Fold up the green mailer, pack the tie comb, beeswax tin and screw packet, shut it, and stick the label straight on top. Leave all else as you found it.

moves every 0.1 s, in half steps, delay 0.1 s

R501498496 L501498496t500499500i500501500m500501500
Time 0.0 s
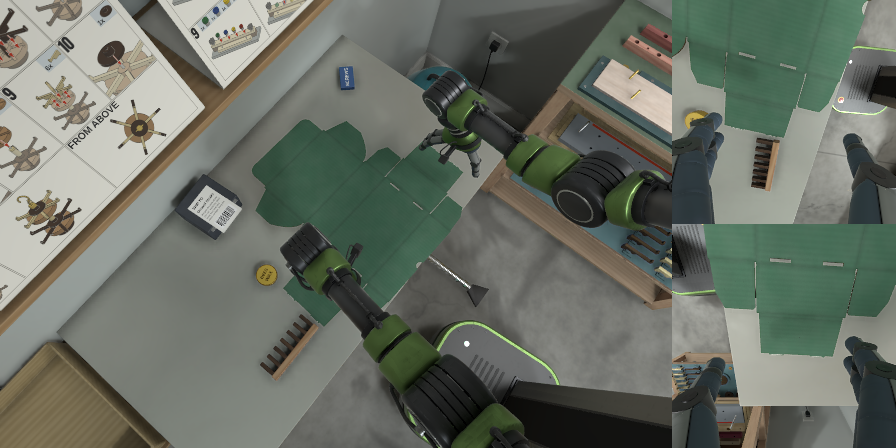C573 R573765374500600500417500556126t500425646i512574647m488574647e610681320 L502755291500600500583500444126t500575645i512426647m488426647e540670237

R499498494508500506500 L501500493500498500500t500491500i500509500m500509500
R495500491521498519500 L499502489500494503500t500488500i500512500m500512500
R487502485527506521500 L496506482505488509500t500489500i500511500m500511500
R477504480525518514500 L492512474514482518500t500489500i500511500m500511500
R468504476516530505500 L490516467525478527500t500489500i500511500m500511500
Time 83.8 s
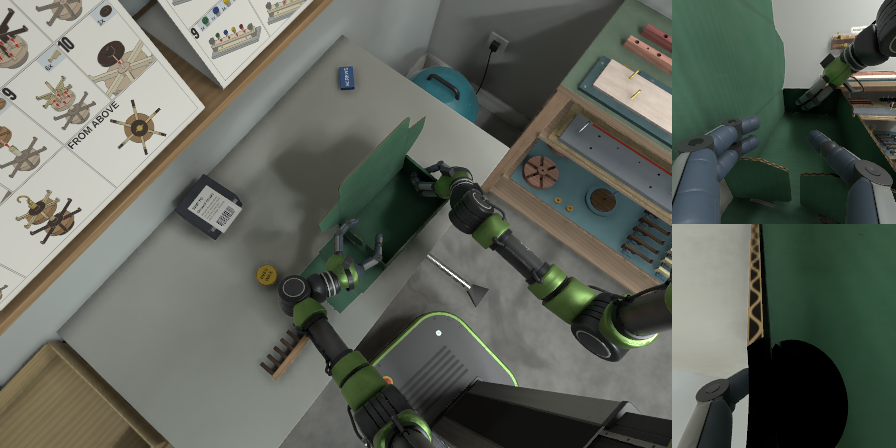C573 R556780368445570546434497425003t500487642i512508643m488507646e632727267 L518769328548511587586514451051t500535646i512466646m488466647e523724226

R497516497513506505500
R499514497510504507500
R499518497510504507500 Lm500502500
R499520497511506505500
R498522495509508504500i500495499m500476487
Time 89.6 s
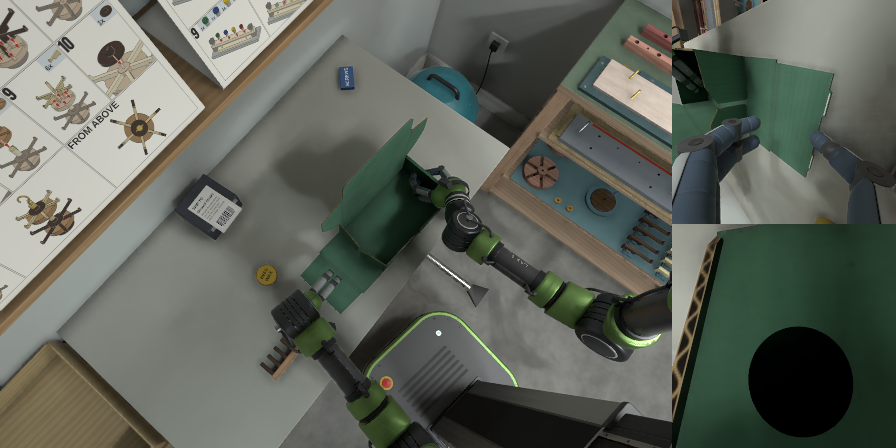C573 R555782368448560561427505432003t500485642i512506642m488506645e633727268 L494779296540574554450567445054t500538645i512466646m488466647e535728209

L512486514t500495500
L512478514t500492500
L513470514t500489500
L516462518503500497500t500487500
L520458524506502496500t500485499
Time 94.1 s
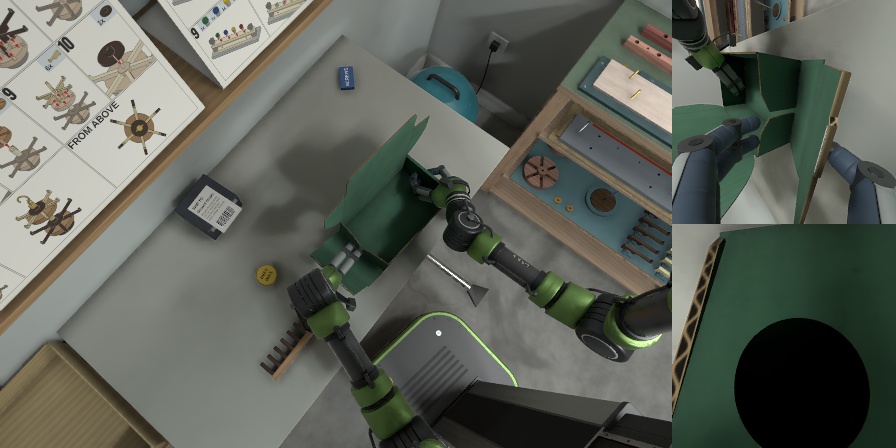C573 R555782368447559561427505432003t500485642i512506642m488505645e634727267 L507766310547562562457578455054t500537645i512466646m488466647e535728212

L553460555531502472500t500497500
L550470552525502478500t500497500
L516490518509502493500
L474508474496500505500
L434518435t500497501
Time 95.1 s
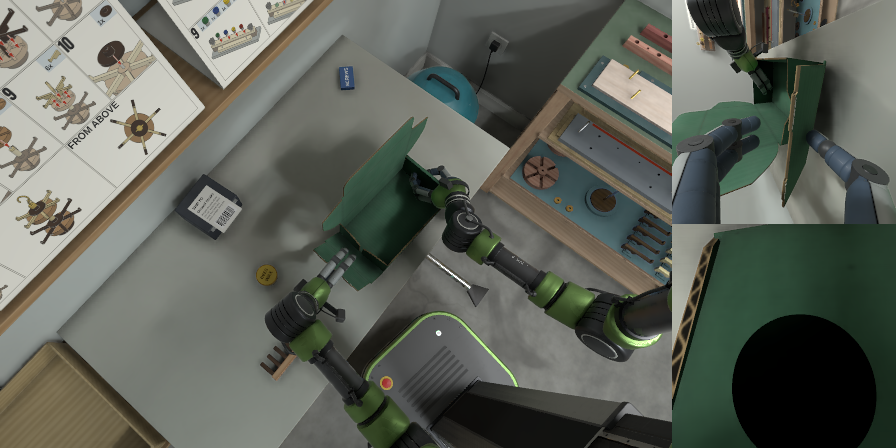C573 R555782368448559561427505432003t500485642i512506642m488505645e634727267 L502761305556544570468589469050t500533646i512466646m488466647e535728209

L417536415487498510500
L431554432478498517500
L460572461469498526500
L487576490466498529500
L504560506472498525500
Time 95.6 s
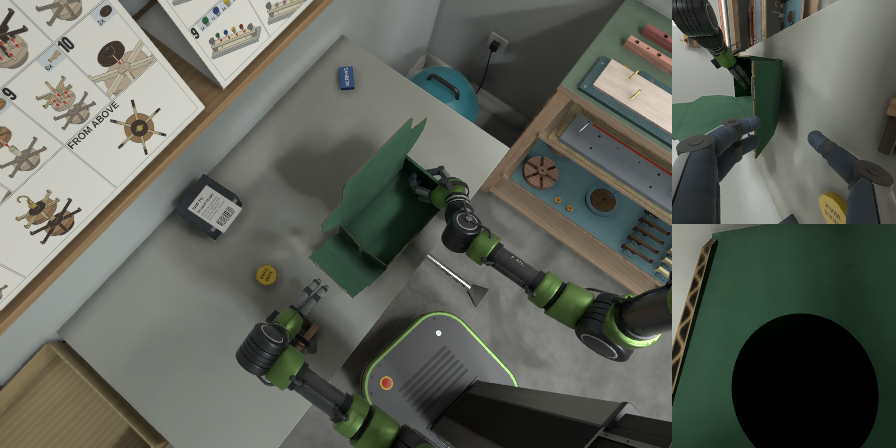C573 R555782368448559562426505433003t500485642i512506642m488505645e634727268 L487769289552553567462584462052t500535645i512466646m488466647e534728208

hold
hold
L500506504497500503500
hold
hold
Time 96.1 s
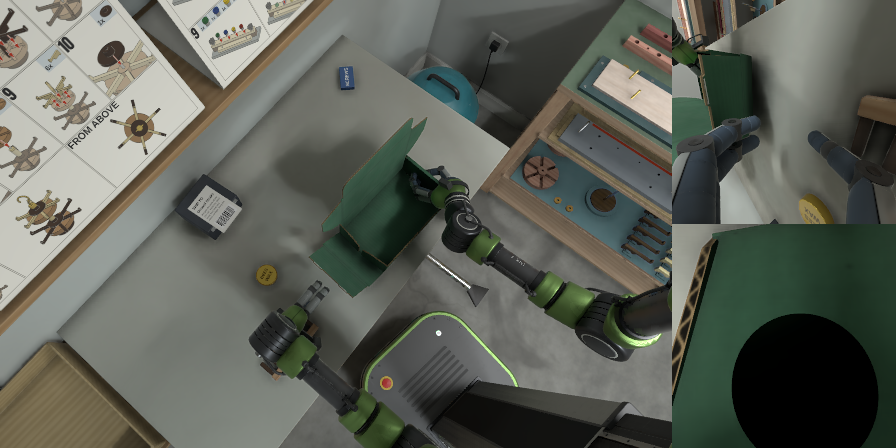C573 R555782368448559562426505432003t500485642i512506642m488505645e634727268 L487776289545566560454575452052t500535645i512466646m488466647e535728208

L525498528508500492500
L552496552517500485500
L575492575524502480500
L582490583527502477500
L580484584530502476500
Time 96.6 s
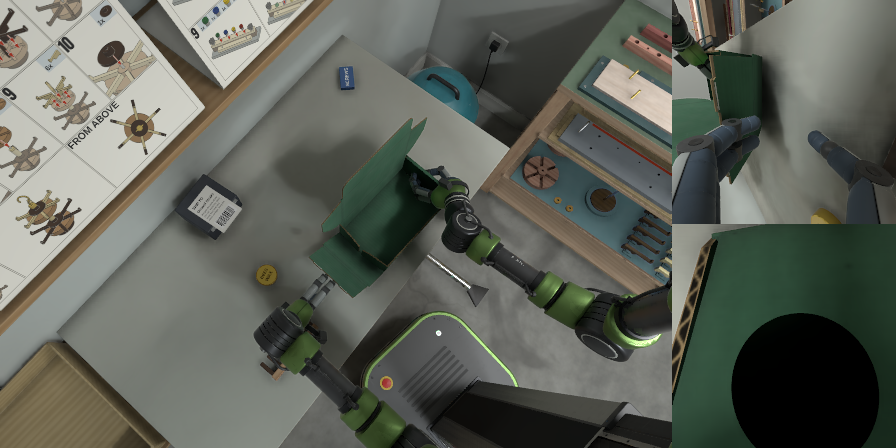C573 R555782368448559562426505432003t500485642i512506642m488505645e634727268 L492776295548560564458580457052t500535645i512466646m488466647e535728208

L575478580531502478500
L566474576531502483500
L561472571530502491500
L556478567525502498500
L551484563518500503500
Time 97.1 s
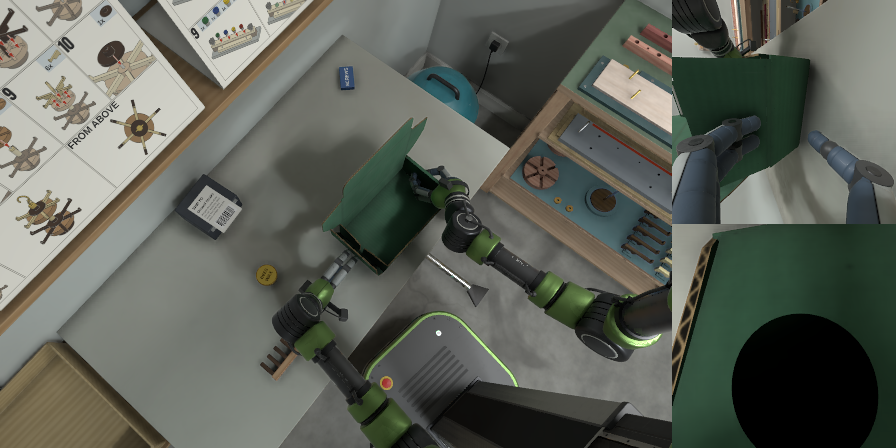C573 R555782368448559561427505432003t500485642i512506642m488505645e634727267 L506771310556540572468591474051t500535645i512467646m488466647e536728209

L545494558505498513500i500498501
L539502551492496523500
L530508541483494536500
L526512531475492548500i500497501
L521514522472492556500
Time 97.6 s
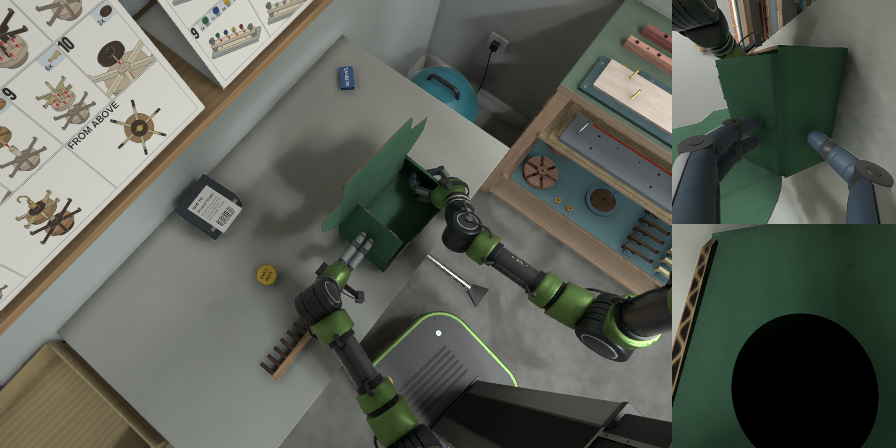C573 R555782368448559562426505432003t500485642i512506642m488505645e634727268 L514770320552542574461589477052t500535645i512466647m488466647e537728209

L519514517470490561500
L516516513472490562500i500502500
L516516513473488563500t500500501
L514518513477484564500i500503500
R504524500498496504500 L512520512483480565500i500503500
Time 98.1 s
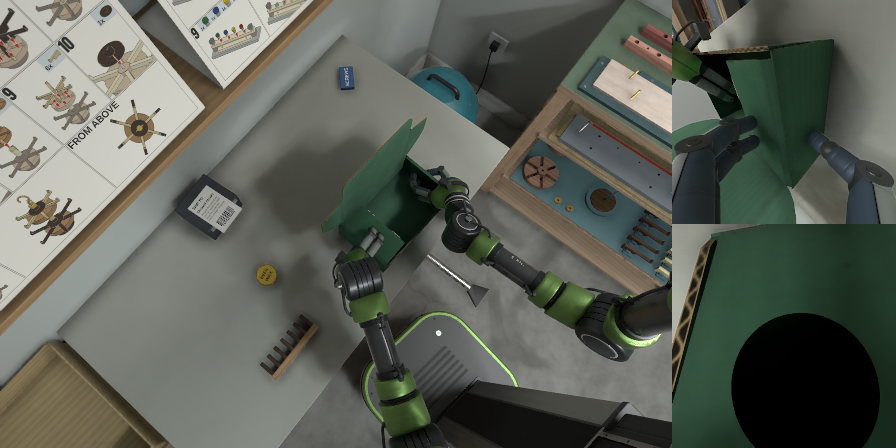C573 R555782368448559562426505432003t500485642i512506642m488505645e634727268 L518773322527570566434564460053t500535645i512463647m488466647e538728210

R506516501486488503500 L511522511490476565500i500504500
R508508501475478502500 L511524511494474565500
R510506502472470505500 L508524512497472564500i500504500
R510508502477468512500 L505520513498472560500
R508510501486474513500 L503514512500478546500
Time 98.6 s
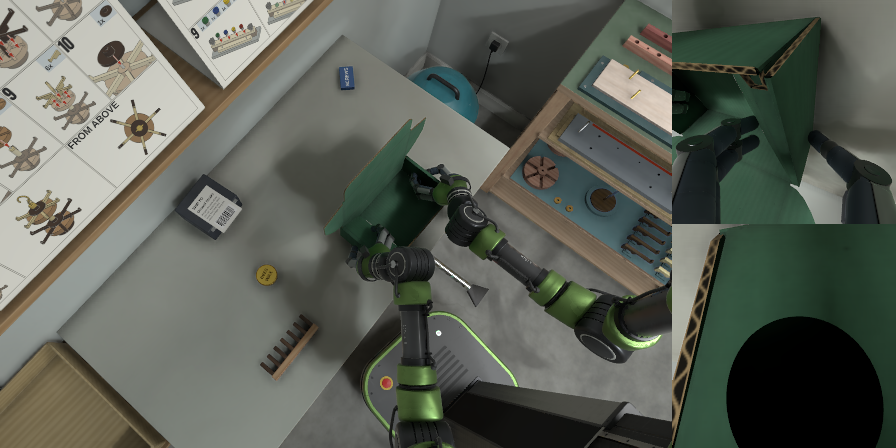C573 R555781368444564553431500428003t500485642i512506642m488506645e633727266 L519777324486578561422530445053t500535646i512465647m488466647e540728214

L501506507t500500499i500503499
Ri500488494m500478489
hold
Rt500519491m500477488 Lt500498500
Lt500498500
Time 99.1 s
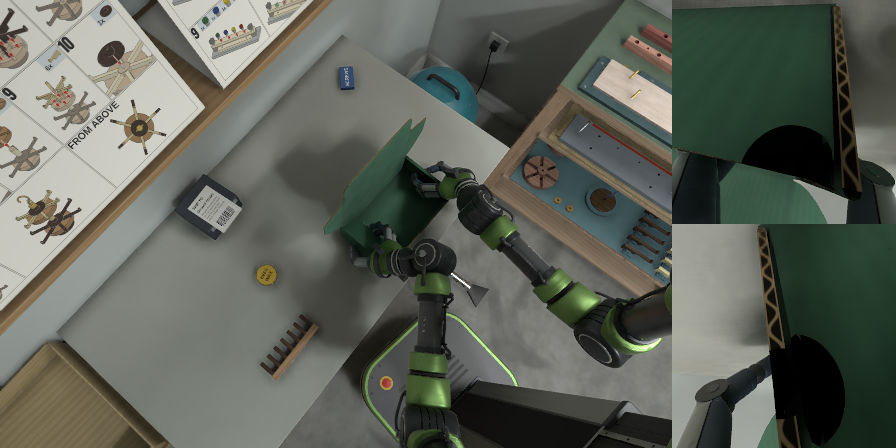C573 R556781369435563543440492421003t500487642i512508643m488507646e633727264 L519779326466573559423514438053t500536645i512467646m488466647e541727218

Li500501500
Lt500498500
L499502497
L500502496
Lt500498500
Lt500498500
Li500502501
L501500498
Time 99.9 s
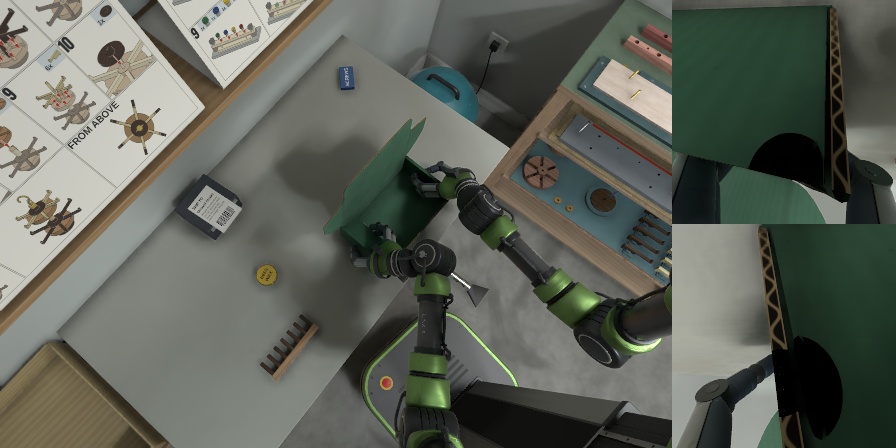C573 R556781369435563542440491421003t500487642i512508643m488507646e633727264 L519779325466573559423514438052t500535645i512466646m488466647e541727218

hold
Li500502500
Rt500518492i500487493m500477487 L499504497498494506500i500501500m500505500
L498512495495482517500t500499500
L498516495490472524500t500501500m500505500
L494518498484466528500t500501500m500505500
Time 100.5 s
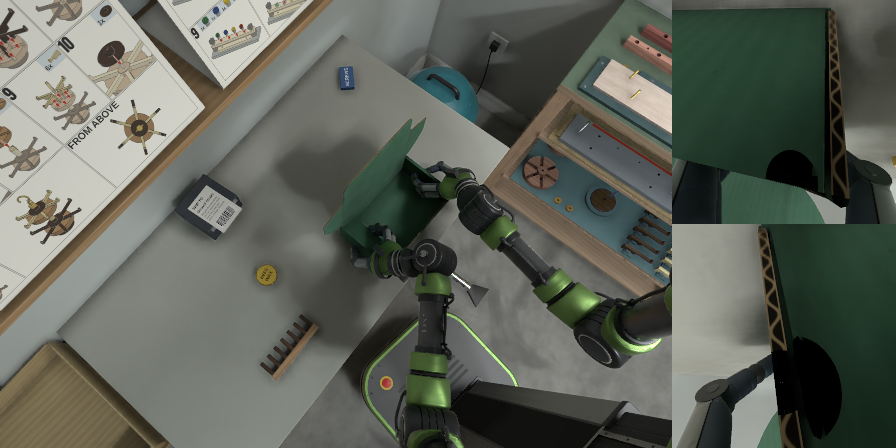C573 R556781369435563542440491421003t500487642i512508643m488507646e633727264 L518779325463573558424512436050t500534646i512466647m488469647e541727219

L492514499484470523500m500505500
L490508498487478516500m500505500
L489504495m500505500
L490500493497496501500i500501499m500505500
L490496493501502498500t500489498i500509498m500508498
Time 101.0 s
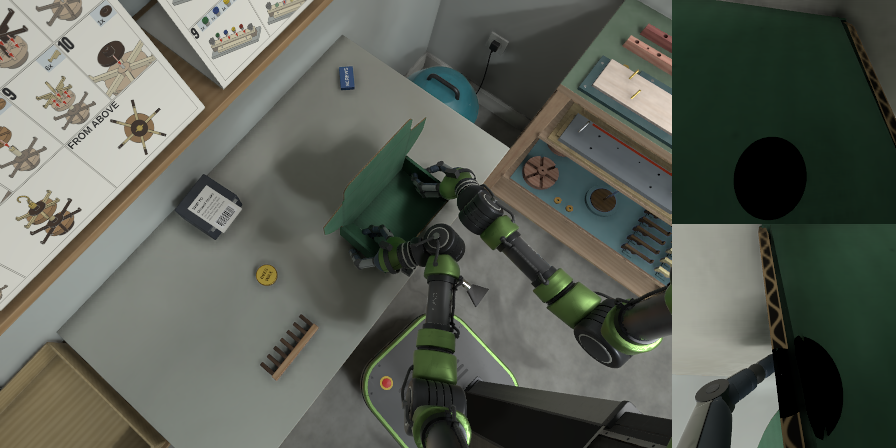C573 R556781369435563542440491421003t500487642i512508643m488507646e633727264 L517782324444571543436496423048t500535645i512465647m488475647e544724230

L491496492503506497500t500478494i500518496m500517494
L491494492506508496500t500471489i500524494m500523491
L492494492506508496500t500479492i500518495
L493494491506508496500t500483494i500516496m500520494
Rt500517492i500486492 L495494491504506495500i500517495m500521493
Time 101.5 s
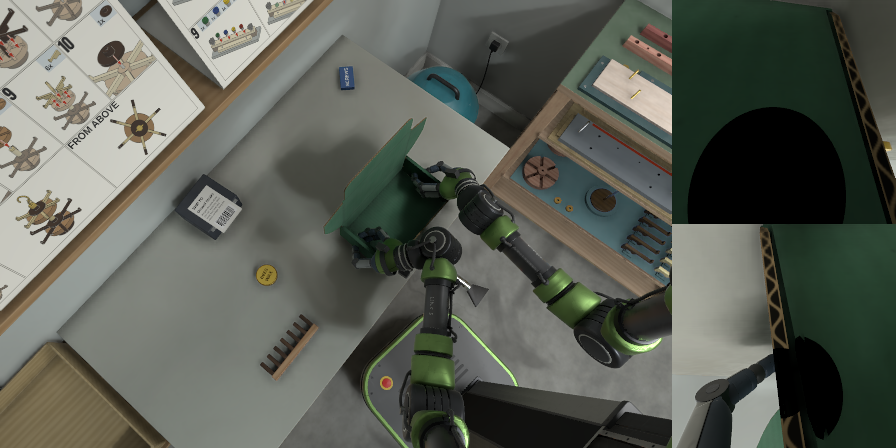C573 R556781369435563542440491421003t500487642i512508643m488507646e633727264 L515781323446571546434499425019t500517641i512478644m488483644e543725227

L496494494504506495500t500483493i500519494m500523491
L496496494504506495500
Lt500482492i500520493m500525489
L497496497503504497500t500482492m500524490
hold
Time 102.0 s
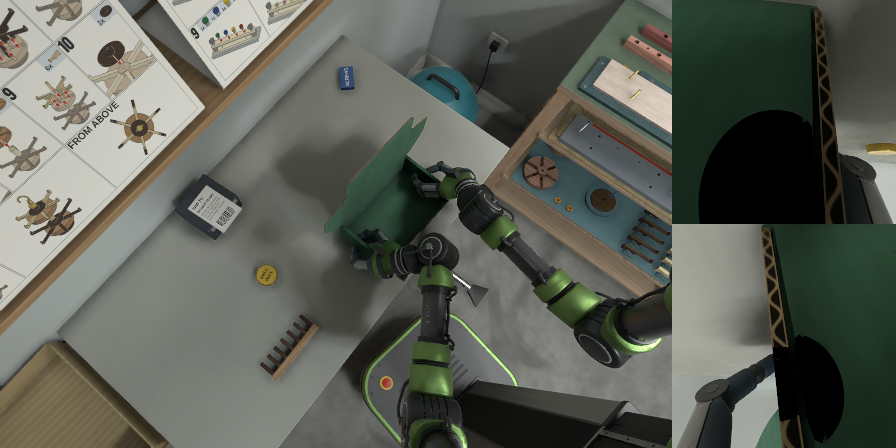C573 R556781369435563542440491421003t500487642i512508643m488507646e633727264 L515780323450571551431503428010t500513641i512485644m488487645e542726223

Lt500484493i500510496m500519492
Li500510496m500520491
Lt500483493i500511496
Lm500521491
hold
Lt500482492i500512495m500522490
hold
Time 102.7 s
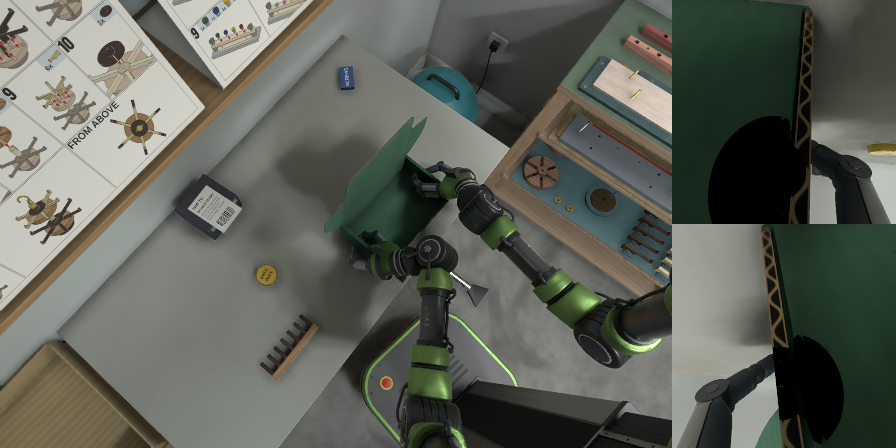C573 R556781369435563542440491421003t500487642i512508643m488507646e633727264 L515780323452571552430504429003t500512642i512491643m488491646e542726222

Lt500481491i500513494m500522489
hold
Rt500517493i500485492m500476487
L501504498501498503500
L503510499499492508500
L503514499499490513500
L503514499503492514500
L503514499505494513500
L503514499506496511500
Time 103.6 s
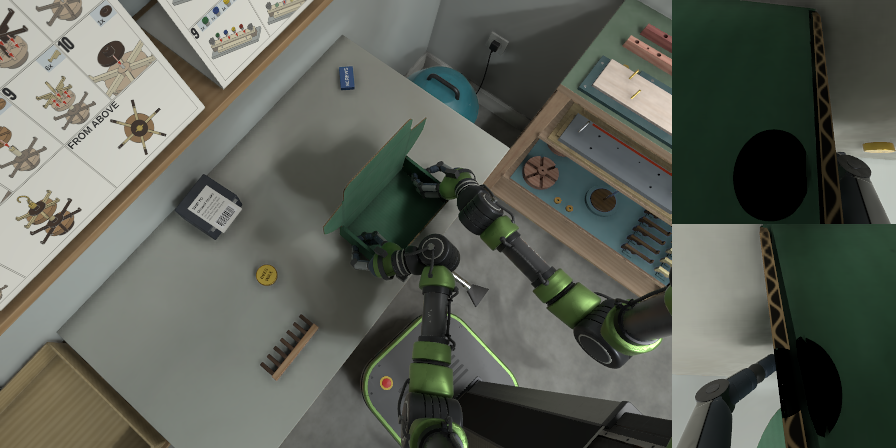C573 R556781368435563542440491421003t500487642i512508643m488507646e633727264 L515781323446568550432500426003t500512642i512491643m488492646e543726224

L503516499504494510500
L503518499504494510500
L503520499503492512500t500480489
L503522499505492515500
L503522499505492515500
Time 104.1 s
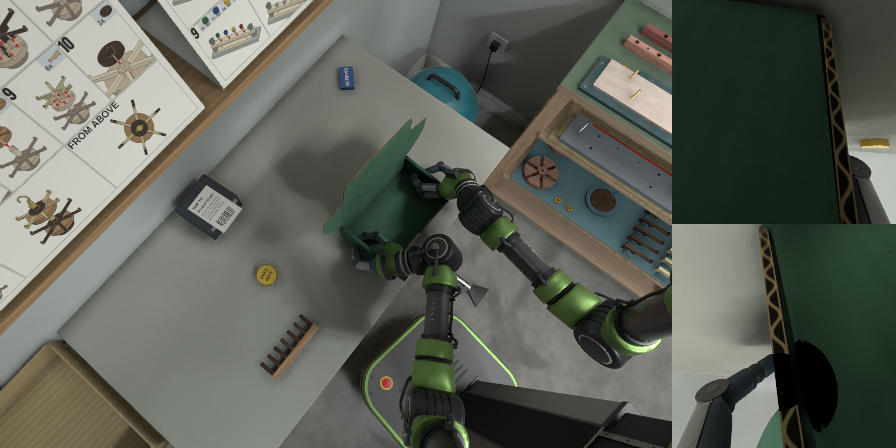C573 R556781368435563543440492421003t500487642i512508643m488507646e633727264 L515782323442565550434499425003t500512642i512491643m488491646e543725226

L503522499505492515500
hold
hold
hold
hold
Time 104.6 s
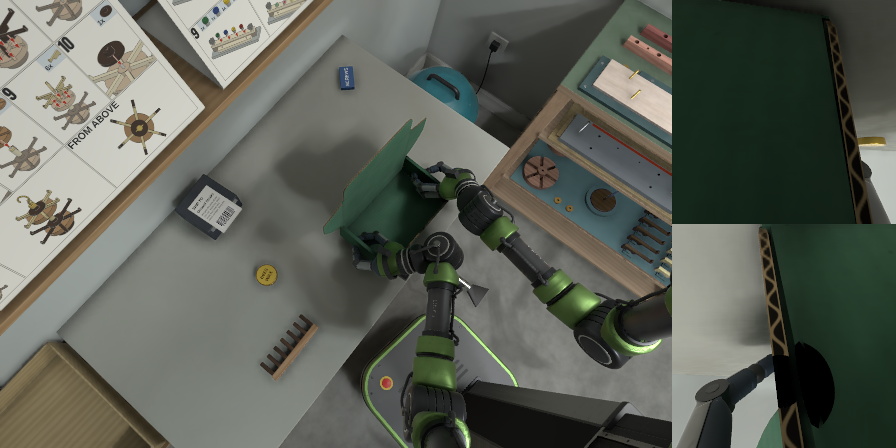C573 R556781368435563543440492421003t500487642i512508643m488507646e633727264 L515782323440564548436497423003t500512642i512491643m488491646e544725228

R499504497493502491500 L497512497504512491500
R491498501488502482500 L490502498505524474500
R465496505488500482500 L466500499505524472500
R433496509492496488500 L438500502506514481500
R406498512496494494500 L415500505
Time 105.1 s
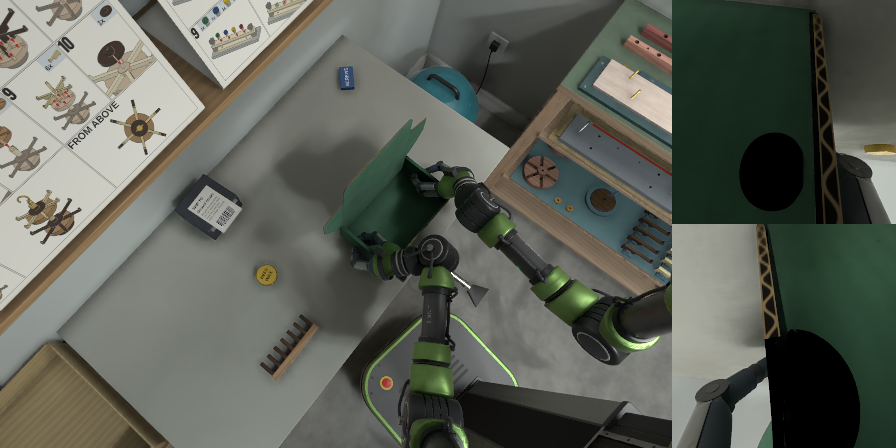C573 R555781369439568541439492421003t500487642i512507643m488507646e632727266 L514782323450570552430504428003t500512641i512491643m488492646e542726223

R394500514497494497500 L404500507503498497500
R390500514499494497500 L400502505503494499500
R389500512498492499500 L401502504
R391500512 L403502504500492500500
R391500512500492500500 L403502504500492500500t500481491i500514493
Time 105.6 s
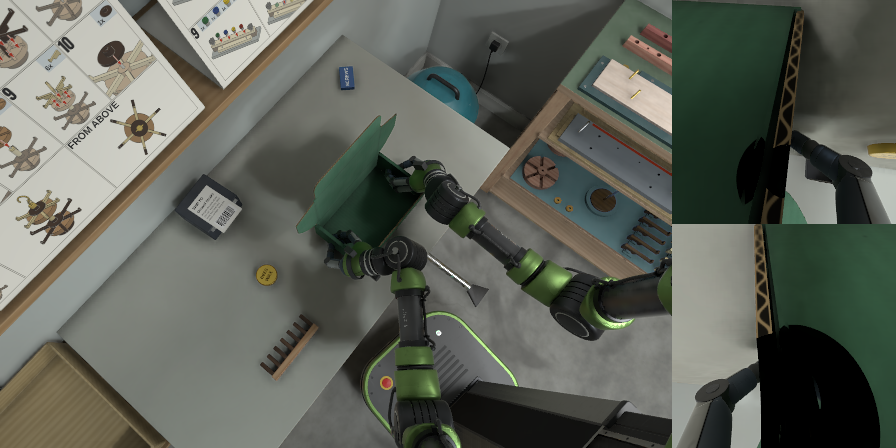C573 R537781372440571538442493419003t500486643i512507643m488506646e622728278 L497782324453570553430508429003t500511641i512491644m488492646e539727222

R390500514500494500500 L402502506500492500500
R394500514500494500500 L406502506500494500500
R421500508 L429500503
R453500504 L456502501
L481502498500498500500
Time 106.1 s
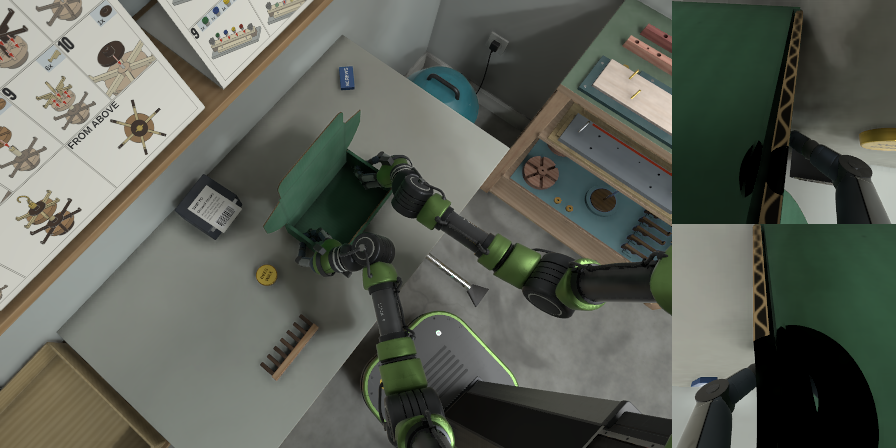C573 R517781374438570535445493417003t500486643i512507643m488506646e609726288 L480782325451570551433507426003t500511641i512491644m488492646e535725226

R494500498
hold
hold
Rt500509496i500493496m500488494 Lt500490496i500507497m500511495
Rt500499500i500499500m500499500 Lt500499500i500501500m500501500
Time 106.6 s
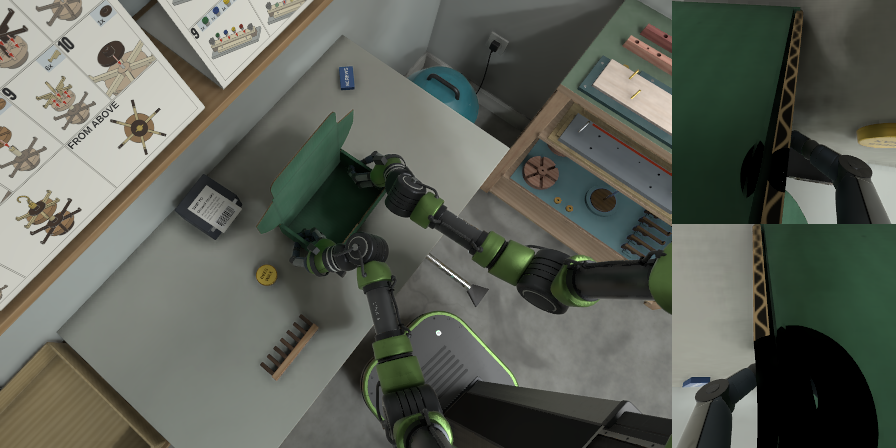C573 R514781375438570535445493417003t500486643i512507643m488506646e607726289 L477782325450570551434507426003t500511641i512491644m488492646e535725227

Rt500499500i500502500m500501500 Lt500501500i500499500m500499500
Rt500498500i500503500m500503500 Lt500503500i500498500m500498500
Rt500498500i500504500m500504500 Lt500504500i500497500m500497500
Rt500497500i500504500m500504500
R501498498500498500500 L501498498
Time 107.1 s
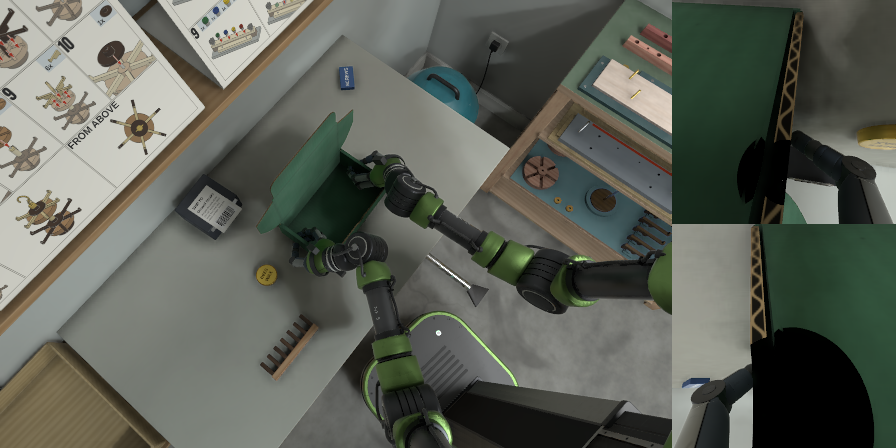C573 R514781374438571535445493417011t500482643i512510643m488510646e607726289 L477782325450570551434507425011t500515642i512487644m488488647e535725227

Rt500498501i500505502m500509500 Lt500502502i500496501m500492500
Ri500506503m500509501 Lt500503503i500494502
Rt500499502i500507503 Lt500504503
Rt500499502 Li500496501m500497500
Rt500499501i500503501m500502500 Lt500502501
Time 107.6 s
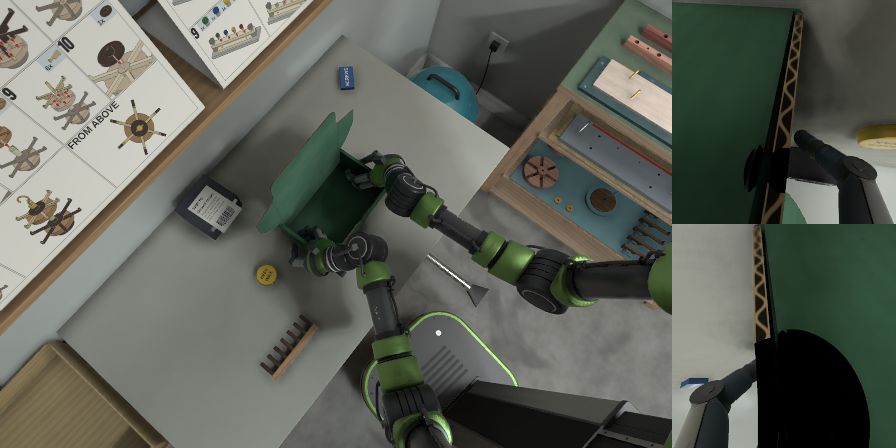C573 R514781374438571534446493416022t500479645i512518646m488519647e607726289 L477782325450570551434507425022t500520645i512482646m488480647e535725227

Ri500502501 Lm500499500
Li500499500
Ri500501500 Lt500501500i500499500
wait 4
R503498499 L503498499
hold
hold
hold
Rt500496500i500504500m500504500 L502472496486492496500t500505500i500495500m500495500
R503494499499502497500t500487500i500513500m500513500 L504446495474486489500t500513500i500487500m500487500
R504474495500508485500t500487500m500513500 L503418493469492470500
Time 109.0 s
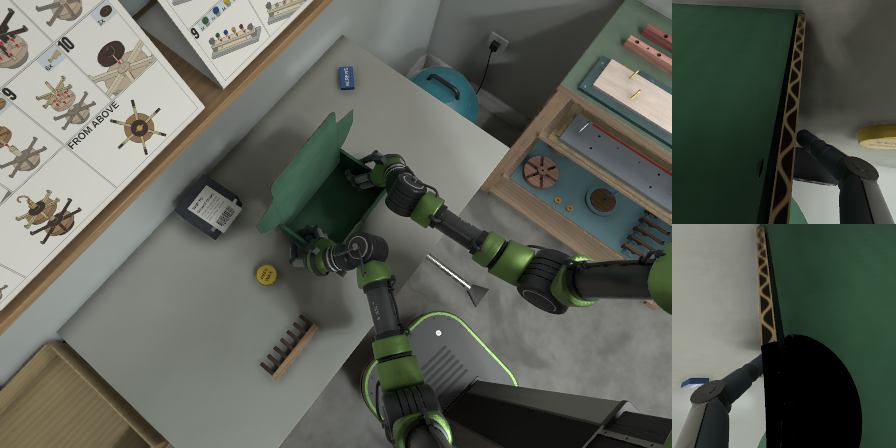C573 R514781375438571534446493416026t500478645i512521646m488521647e607726289 L478782325450571550434507425027t500523645i512478646m488478647e535725227

R505448493495514470500i500509500 L502410490474502450500
R507424494478506460500 L499412482485512437500
R508410497458496460500 L496422472498514434500
R514412502443488471500 L495436455508508440500
R525422506436486482500 L492448438516500446500
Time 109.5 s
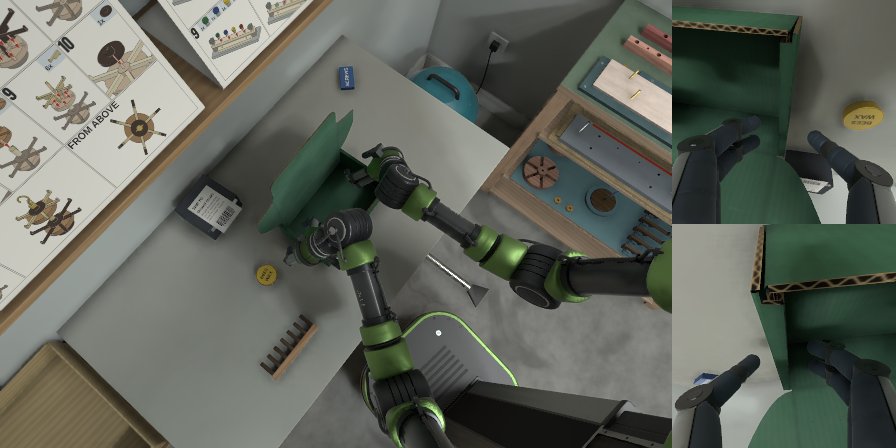C573 R516773374452582530441496419051t500465645i512533647m488534647e602725292 L478767323474589538437514424051t500535645i512467646m488466647e530723233

R541438515440494492500 L490458415522490448500
R558450522446504499500 L485460396524484447500
R577456533446514505500 L484462374530482445500
R596460541442518508500 L483458360533480442500
R616458549439522511500 L485454350539478445500
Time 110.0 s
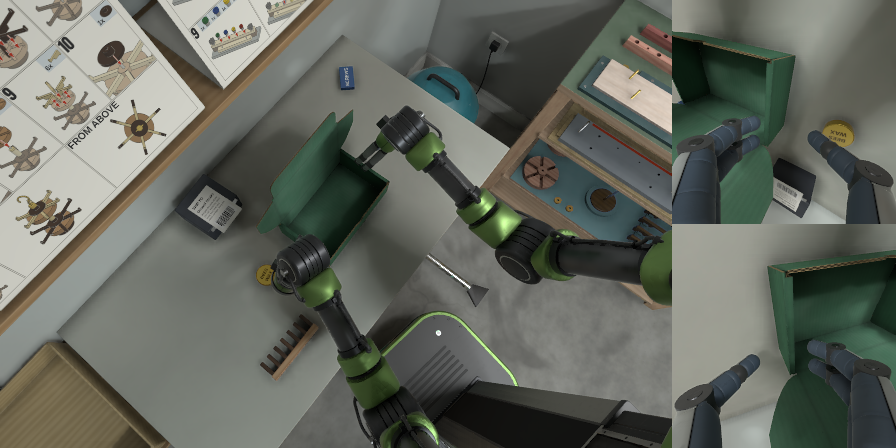C573 R523762377457590496442469424052t500465645i512534647m488534647e597720304 L476759308503587550451545425051t500535645i512466646m488466647e528726223

R629458555435522514500 L487454356538478451500
R638454554435520520500 L493464393528482464500
R634454553440518524500
R602464537456514521500 L502488475
R562478522
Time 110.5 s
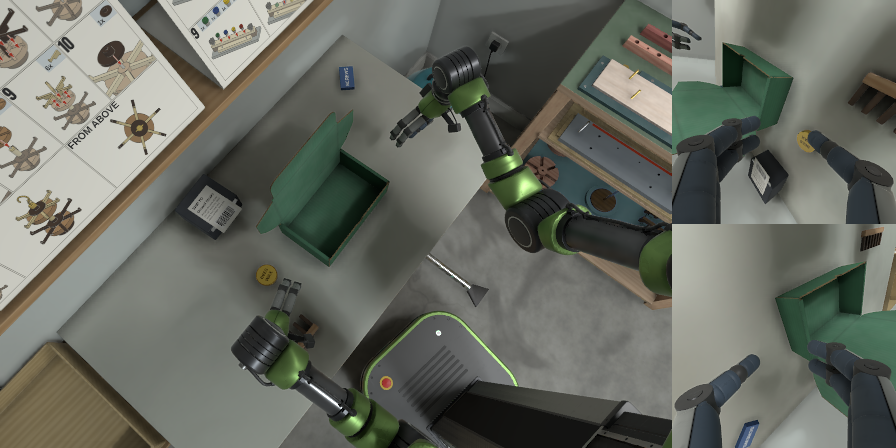C573 R546753386446577468439437452052t500465645i512534647m488534647e603716319 L474751285519570568477571433051t500535645i512466646m488466647e533728209

hold
hold
hold
hold
R501496498 L501498498
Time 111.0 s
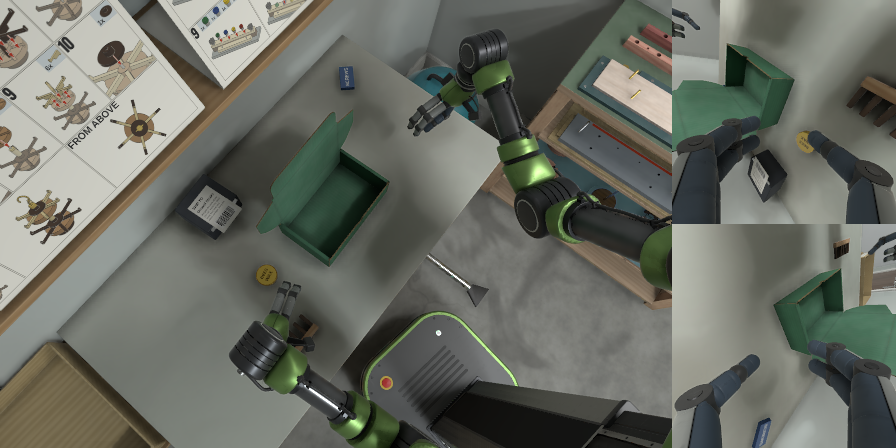C573 R553751388440570461441429462052t500465645i512534647m488534647e606714323 L474751284520570569479572433051t500535645i512466646m488466647e533728209

R501488498e498488504 L501490498e497490501
R501474498e498472504 L500474500e497474501
R501460498e498458504 L501460498e499460502
R501454498e499454502 L501456498e499456502
R501464498e499462502 L502466496e500464500
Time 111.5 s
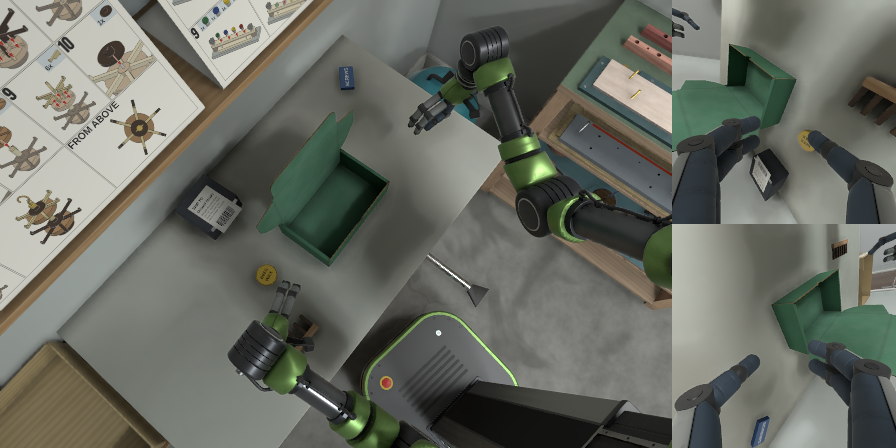C573 R553748389440570461441429462052t500465645i512534647m488534647e606711323 L474748284520570569478571433051t500535645i512466646m488466647e533725209

hold
L501490498
hold
hold
hold
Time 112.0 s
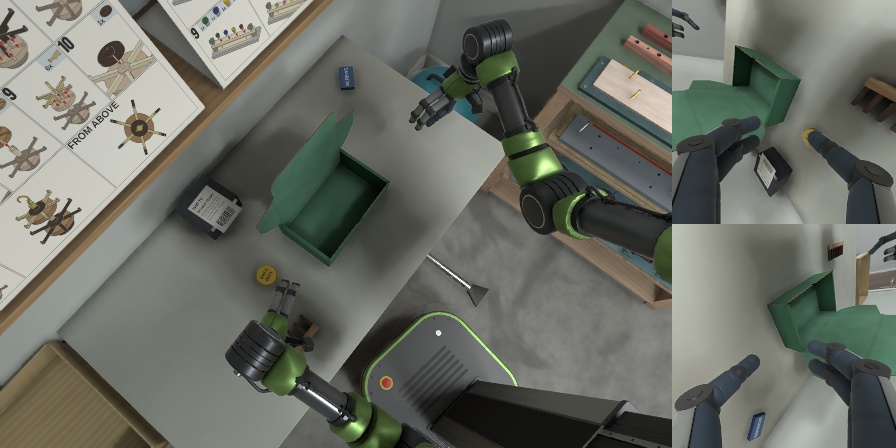C573 R553744389440571462441429462052t500465645i512534647m488534647e606707323 L474744284520570569478571433051t500535645i512466646m488466647e533721209

hold
L499510487498522514500t500505500i500495500m500495500
L497522477496544529500t500514500i500486500m500486500
L496532468494564541500t500516500i500484500m500484500
L495534465490574544500
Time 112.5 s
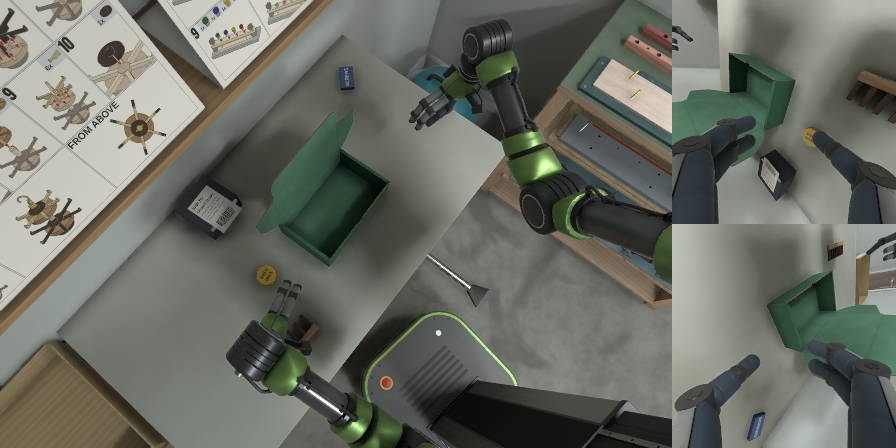C573 R553743389440571462441429462052t500465645i512534647m488534647e606707323 L474745282522572566465569436068t500543645i512458647m488458647e534721209

L497534466486576544500
L497532466484578543500
L497532466482578542500
L497532466478578541500
L497532466477578540500
